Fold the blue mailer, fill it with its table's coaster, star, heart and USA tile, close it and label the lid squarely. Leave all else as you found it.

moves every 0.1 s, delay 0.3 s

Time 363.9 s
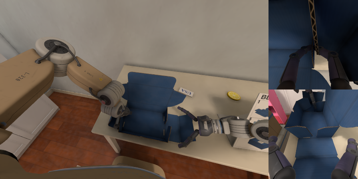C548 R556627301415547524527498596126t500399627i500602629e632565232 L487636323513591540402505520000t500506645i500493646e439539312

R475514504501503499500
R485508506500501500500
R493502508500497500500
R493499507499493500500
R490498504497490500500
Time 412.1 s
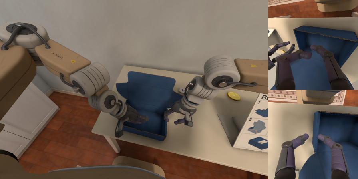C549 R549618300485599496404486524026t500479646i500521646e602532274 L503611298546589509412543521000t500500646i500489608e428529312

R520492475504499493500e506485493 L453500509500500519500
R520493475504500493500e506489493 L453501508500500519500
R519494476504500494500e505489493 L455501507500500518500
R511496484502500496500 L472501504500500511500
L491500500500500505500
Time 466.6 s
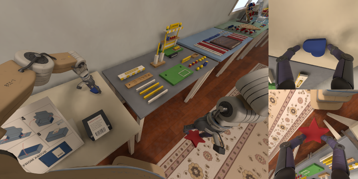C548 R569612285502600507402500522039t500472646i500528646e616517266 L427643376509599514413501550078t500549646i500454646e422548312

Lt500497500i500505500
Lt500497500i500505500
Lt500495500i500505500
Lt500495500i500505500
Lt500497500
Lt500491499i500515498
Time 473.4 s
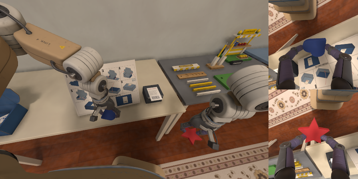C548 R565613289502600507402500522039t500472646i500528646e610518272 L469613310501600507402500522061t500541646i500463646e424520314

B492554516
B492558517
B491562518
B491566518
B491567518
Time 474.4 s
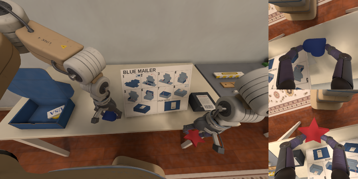C548 R569612286502600507402501522039t500472646i500528646e621517266 L473612307502600507402500522061t500541646i500463646e435518311

B491572520
B491570520
B491571520
B491570519
B492568519
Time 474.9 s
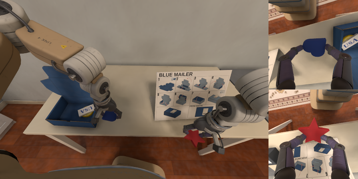C548 R568612285502600507402500522039t500472646i500528646e620517265 L473612307502600507402500522061t500541646i500463646e435518311

B492565518
B492564518
B492559517
B493556516
B494553514
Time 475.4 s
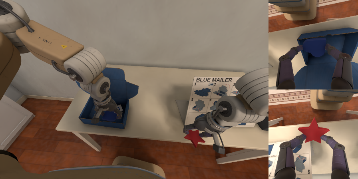C548 R569612285502600507402500522039t500472646i500528646e619517265 L473612307502600507402500522061t500541646i500463646e434518311

B494551514
B494545513
B494542513
B494538511
B494532510
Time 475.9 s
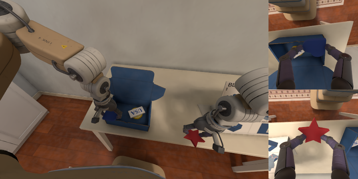C548 R568612286502600507402500522039t500472646i500528646e617517267 L472612307501600507402500522061t500541646i500463646e432518312

B495528508
B496523507
B497518505
B498512504
B500507502
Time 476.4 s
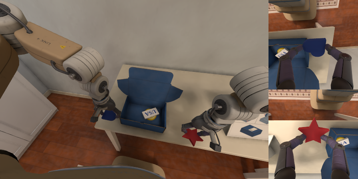C548 R566612288502600507402500522039t500472646i500528646e612517270 L470612309501600507402500522061t500541646i500463646e426519314

hold
hold
hold
hold
hold
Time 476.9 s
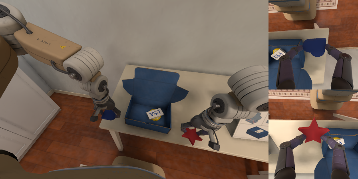C548 R566613288502600507402500522039t500472646i500528646e609518271 L470613310502600507402500522061t500541646i500463646e423520314

L520502503501505499500
L541504508503510499500
L550506510504512499500
L550506511504512499500
L548505511504512498500
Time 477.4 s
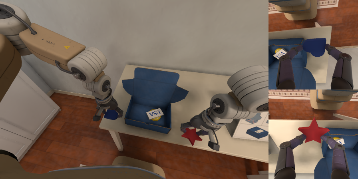C548 R565612288502600507402501522039t500472646i500528646e609517272 L475613311503600508404501526061t500541646i500463646e426520314

L549505510504512498500e538503495
L547507509504512498500e537504493
L543513509503511498500e535509492
L529528506502507498500
L513541502502503499500
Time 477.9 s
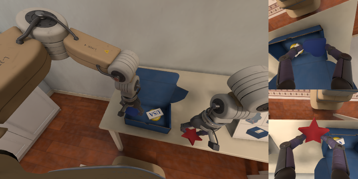C548 R565613288502600507402500522039t500472646i500528646e609517271 L501616317507599513412500547061t500541646i500463646e448523314

L504548500
L501547500
L499535499
L499524498
L500512498
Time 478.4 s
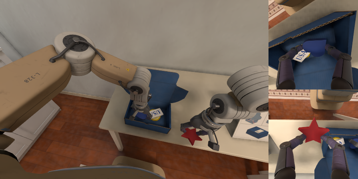C548 R565612288502600507402500522039t500472646i500528646e608517271 L512634320509599514416500555061t500541646i500463646e461535311

hold
hold
L500500499
hold
hold
L499501499
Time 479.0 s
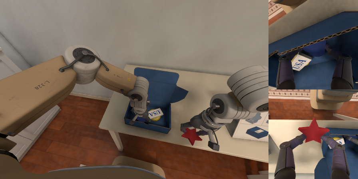C548 R565612288502600507402500522039t500472646i500528646e608517271 L512643320509598515416500555061t500541646i500463646e462543311

L498501499
hold
L500500499
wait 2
Lt500489498i500516497
L500500499t500499500i500502500
L500499499t500502500i500498500
L500495499t500504500i500496500
L501477499t500508500i500490500
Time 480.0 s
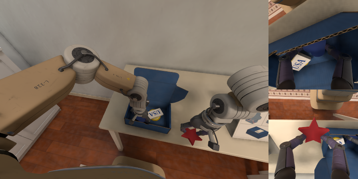C548 R565612288502600507402500522039t500472646i500528646e608517271 L511643320509598515416500555061t500541646i500463646e461543311

L501458498t500508500i500490500e495466502
L500448498t500502500i500493500
R499501501 L498452499
R489503514501498500500 L489467501500499500500
R478504528502496500500 L479485503500497500500
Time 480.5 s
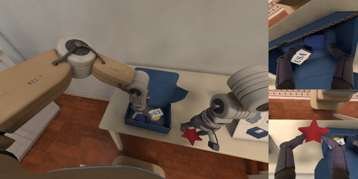C548 R565613288502600507402500522039t500472646i500528646e608517271 L511633320510598515416500555079t500550646i500454647e460536312

R472505536503496500500 L472494505500495500500
R472505536504496500500t500510497i500485496 L472495505500495500500
R472504535504496500500t500512497i500482495 L473494504501495500500
R473504535504496500500t500514496i500479494 L473494503501495500500
R473505535504495500500t500516495i500477492 L473495503501496500500e474492501
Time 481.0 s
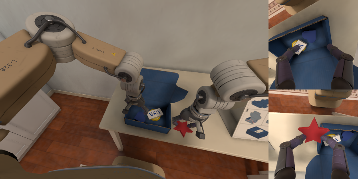C548 R557614299502600509402500518039t500472646i500528646e600519277 L503618322510598516414500551080t500549646i500452647e450525314

R473506535504495500500t500517494i500474491 L473495504500496500500e476491499
R474509533503496500500t500518494i500473491 L474495504500495500500e475493499
R477514531503497500500 L473494504501495500500
R485527521503497500500 L473494504501495500500
R494538508 L475495504500496500500
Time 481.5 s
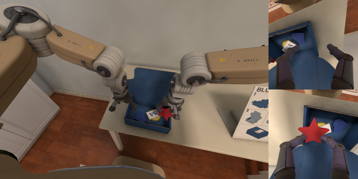C548 R542616318501599514400500509038t500473646i500528646e583523283 L489614324509598518410500544080t500549646i500452647e436521315

R500537501e490523503 L486497502500497501500
R502530498
R502522498
R501515498t500515496i500477493
R500508498t500510498i500485496
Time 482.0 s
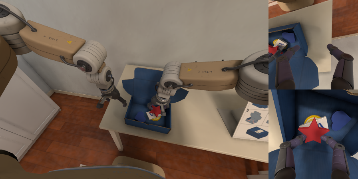C548 R535631328501599517400500506038t500473646i500528646e571534286 L476612327508598519407501537080t500549646i500452647e424519313

Rt500508498i500488497 L500501498
hold
hold
hold
hold
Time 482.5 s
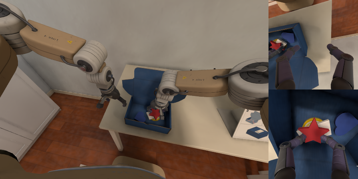C548 R535637328501599517400500506039t500472646i500528646e570539286 L476612327507598519407500536080t500549646i500452647e424519313

R502501498
R504501498
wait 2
R501500498
hold
Rt500506498i500490498
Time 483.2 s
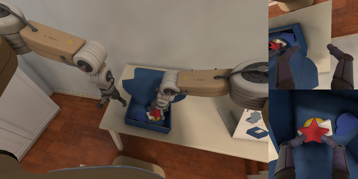C548 R536638328501599517400500506039t500472646i500528646e571539286 L476612327507598519407500536080t500549646i500452647e424519313

Rt500502499i500497499
R501499499t500499500i500501500
Rt500497500i500503500
R501496498t500495500i500505500
R501483498t500492500i500508500
R501468498t500494500i500505500
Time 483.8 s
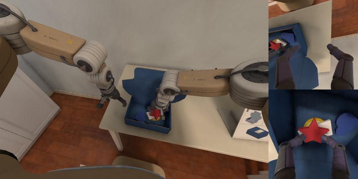C548 R536637328501599517400500506041t500471646i500529646e571539286 L476612327507598519407500536080t500549646i500452647e424519313

R501461498t500497500
R501464498
R500479498
R501493498
R501500498
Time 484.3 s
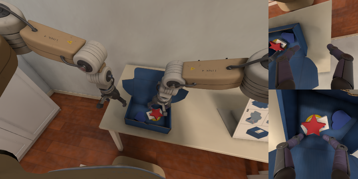C548 R536625328501598518400500506056t500463646i500536646e573531286 L476612327507598519407500536080t500549646i500452647e424519313

hold
R503498498500498499500t500506500i500494500e497494499 L501498500501503500500t500493500i500506500
R514485493500489497500t500512500i500488500e507482496 L504486504501514503500t500487500i500512500
R525470488500479495500t500512500i500488500e520470491 L507473507502525506500t500488500i500512500
R532463486500475494500t500505500i500496500e526465487 L510465509503531507500t500489500i500512500
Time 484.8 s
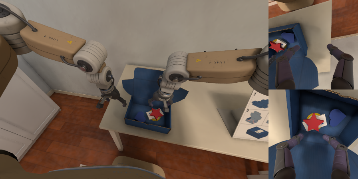C548 R536619328501598517400500506056t500463646i500536646e574527285 L476612327507598519407500536080t500549646i500452647e424519313

R532463485500474494500t500505498i500492498e524465484 L509466510503532508500t500489500i500512500
R531463486500473494500t500504500i500496500 L508467511502532508500t500488500i500512500
R532462486499473494500t500506499i500492498 L508469512502532507500t500490500i500512500
R532464489499472494500t500511497i500485495 L509474515501532504500t500495499i500507499
R531467495499469496500t500502500i500497500 L509480520498533502500t500497500i500504500
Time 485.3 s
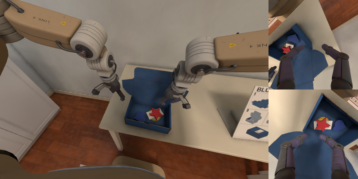C548 R548604323503598519405508471032t500476646i500524646e585512279 L479598332507598520431490572047t500531646i500468647e426509310

R527476509497466501500t500496502i500505503 L509488526496533499500t500494499i500507498
R522487523495464506500t500494502 L509495530494532496500t500488496i500516494e514502502
R518496533494463509500 L508501533492531495500t500501500i500500501
R514502536494465510500 L508502532492529495500i500495502
R508503524497477507500 L506502520495519496500
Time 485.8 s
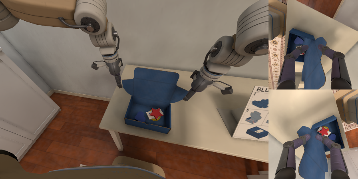C548 R564586321499598518435513425017t500482645i500516645e598499268 L483585342511599513485489598024t500520646i500480646e429504308

hold
L500499497
R500500496501500500500
hold
L501502499500500500500
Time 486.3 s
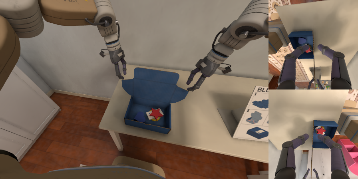C548 R568585334480598504476499403025t500479646i500521647e593505272 L486585354520598495524500597024t500521646i500480646e440507308

hold
hold
hold
R500501497 L500501496
R500502496 L500501495
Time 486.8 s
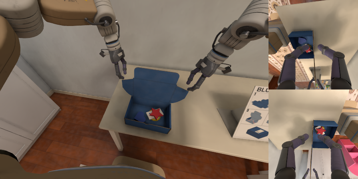C548 R569585334480598505477500403025t500479646i500521647e594505273 L486585354520598495524500597024t500521646i500480646e440507309

hold
hold
hold
R501514497t500504500i500494499 L500514497t500496500i500504500
R502526497e501520510 L500527497
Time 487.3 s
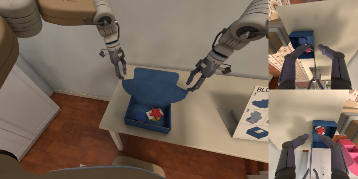C548 R568585334480598505476500403025t500479646i500521647e594505273 L486585354520598495524500597024t500521646i500480646e439507309

R502528498t500504500e502524511 L500529498t500496500i500504500
R502524498t500504500i500495500 L500524498t500496500i500504500
R501518497t500504500 L500517497t500496500i500504500
R500511497t500504500i500496500 L500511497t500496500i500504500
Rt500504500i500495500 Lt500496500i500504500
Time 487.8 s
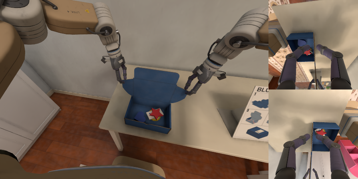C548 R569595334480598505477500403015t500483646i500515646e596511275 L486595354520598495524500597016t500517646i500484646e438512311

R500502497500501500500t500504500i500495500 L500502497500499500500t500496500i500504500
R500501494498507501500t500504500i500495500 L500501493499493500500t500496500i500504500
R498502489497514501500t500505500i500495500 L499502489497486500500t500496500i500505500
R496503485497522502500t500501500i500499500 L498502485496478500500t500496500i500505500
R493504481496529503500t500504498i500492496 L499503480494472500500t500499500i500501500
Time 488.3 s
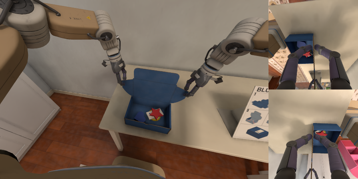C548 R569599333480598505475500403002t500489646i500509647e597514276 L486599353520598495522500598004t500510646i500490646e438515312

R490504479495535505500t500509495i500485492 L501504476493466499500t500496497i500507496
R487505478494539506500t500513493i500482490 L504505474493460497500t500490495i500514492
R483505478495543507500i500483491e515511494 L507505472493456496500t500487493i500518490
R479506480496546509500t500512495e513511495 L511506472492454494500t500486494i500516493e482512500
R477507484498547510500 L515507474493453493500i500515493e487513501
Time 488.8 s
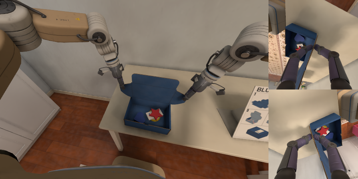C548 R565600325478597509431491428000t500491646i500506646e606517273 L486600345523597497473509596000t500509646i500493646e428517313

R477508488499547510500t500511495 L517507477495454492500t500488495e493514502
R479508492500541508500 L516507482496459493500i500516492
R482506495501534506500 L515506487498466494500
R487505497501525504500 L512505491499475496500
R492505498501516502500 L508505493500485498500
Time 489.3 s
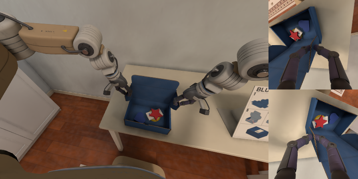C548 R554602318477594524403475503000t500492645i500506646e614523270 L492602333532594511413525542000t500508645i500493646e418524314

R496508494503508501500 L503508491502492498500
R497512489506504501500 L500513487504496497500
R498517485508502501500 L498517485506498496500
R497520485508502502500 L497520484507498495500
R498521486508503502500 L497522486507498495500
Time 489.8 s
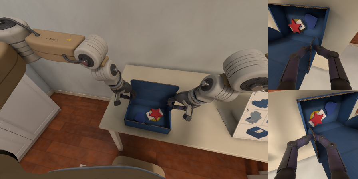C548 R549605316482592536411470534000t500492645i500506646e610526273 L496605329533591524406531511000t500508645i500493646e422527315

R498521487509503502500 L498523487507497495500
R498521488508503501500 L498523488506497495500e497521500
R499520490507503501500 L499522490506498496500e498519500
R499517492506502500500 L499519493505498498500e501516500
R499514494505502499500 L500516494504498500500e504515501
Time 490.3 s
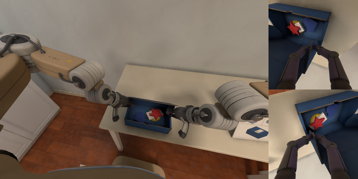C548 R548614310482584551414462533000t500491645i500506646e611535274 L494614322540584537408539510000t500507645i500493646e420536316

R500509496 L500511496e502509500
L501507498e499502501
hold
hold
R500500497499499500500t500509496i500487494
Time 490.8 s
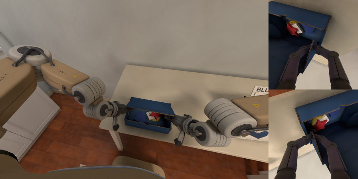C548 R547621307484580558414460532000t500492645i500506646e608543276 L493620320542579545410542511000t500507645i500492646e422544316

R500499495499498501500t500503499i500496498
R500498491499496506500t500499500i500501500 Li500518491
R500497486499495511500t500497500i500503500e542511468
R502493481498495517500t500495500i500505500
R504490479498494521500t500483500i500518500
R515491481498493523500t500469498i500528500
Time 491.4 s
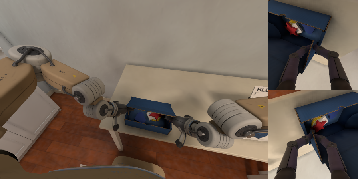C548 R547620306480580557415457530001t500490646i500507646e612544273 L494620320542579545410542511000t500506645i500492646e422544316

R527493485499492522500t500466498i500529500
R538496492498491517500t500483500i500520500 L500503499499500501500
R541497496494492511500t500497501 L500503499
R527493499480501509500t500504501
R510488502467511509500
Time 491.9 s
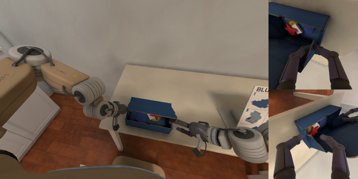C548 R552616296449570550431432525057t500459645i500533647e637552238 L493620320542579545410541511000t500506645i500492646e421544316

R501487503460515508500e491481538
R500487503458516507500
R501487503458516507500
R501487503458516507500
R501487503458515507500
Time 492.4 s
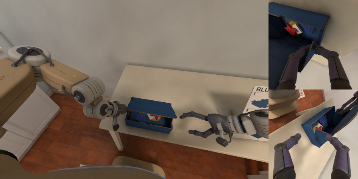C548 R563611296437573525448436557069t500456646i500543647e639544236 L493620320542579544410542511000t500506645i500492646e420545316

R500488503459515508500
R500488502458516508500
R500488502459515508500
R496486504460515508500
R489484508463514507500e470495531
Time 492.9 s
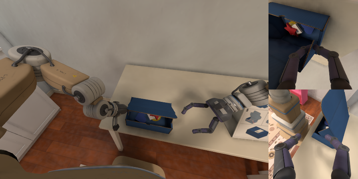C548 R563603297429569488478494597069t500457646i500543647e631540253 L493620320542579544410542511000t500506645i500492646e421545316

R476483514476509504500
R463482519490504502500
R454489517498501501500
R449497513
R448502510
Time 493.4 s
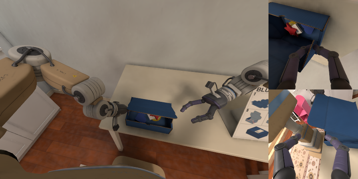C548 R557594302416544469498556583069t500457646i500543647e618540268 L493620320542579544410542511000t500506645i500492646e421544316

R447504508
R448505508
R453506507
R466510500
R480515492
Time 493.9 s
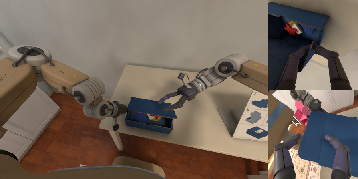C548 R530592309416543468498558581069t500457646i500543646e604546277 L493620320542579544410542511000t500506645i500492646e421544316

R493511493
R499505496
hold
hold
L500502498500501501500t500495498i500510496
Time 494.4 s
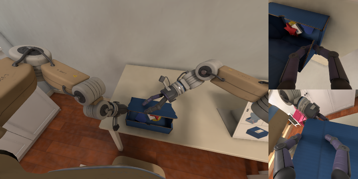C548 R514596310415543468498558582070t500456646i500543647e596553280 L494620320542579544410542511000t500506645i500492646e421544316

L499501496499502501500t500501500i500501500
L497500492497503497500t500502500i500498500
L495497487494505492500t500504500i500496500
L491493484491506486500t500507500i500494499
L487491483488506482500t500507500i500494499
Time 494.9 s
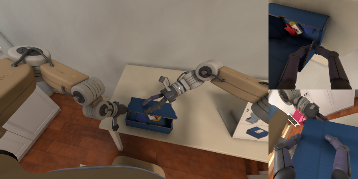C548 R514597310415543468499557582070t500456646i500543647e596553280 L493620319542579544410542512000t500507645i500491647e420545315

L480492490488507481500t500505501
L472494499489509482500i500498500
L465496510491509488500
L463499518492509494500
L479505529492511505500i500503499
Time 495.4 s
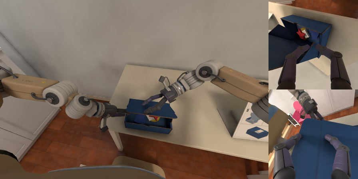C548 R514596310415543469499557582070t500456646i500543647e597553280 L488617312564572525424564510017t500516645i500482647e388552300

L499511538492514514500e538486542
L510513543493515519500i500504499
L512512541494514519500i500504499
L508507524496508513500
L503502507i500503500
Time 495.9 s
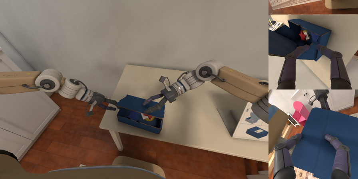C548 R515597310415543469499557582070t500457646i500543646e597553280 L476618324568573500428568514019t500516646i500481646e384547297

Li500503500
hold
Li500501500
L502501499i500499501
Ri500499500 Li500498501
